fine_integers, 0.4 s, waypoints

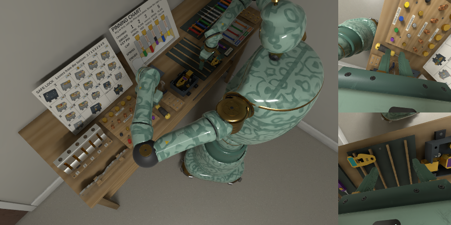R 359 -158 929, -1 1 -100, 2 100 1, 83. L 380 304 1048, 0 0 -100, 99 16 0, 20. Base. Camera 28 653 1950, 25 -37 -89, -78 -63 4
35857,-15841,92852,-313,-31328,-135,8288,38027,30405,104750,20339,23926,73,1992,0,0,0

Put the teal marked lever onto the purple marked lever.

33885,-24241,91962,-417,-31410,-75,8288,38025,30413,104754,20344,23932,89,1992,-1,2,0
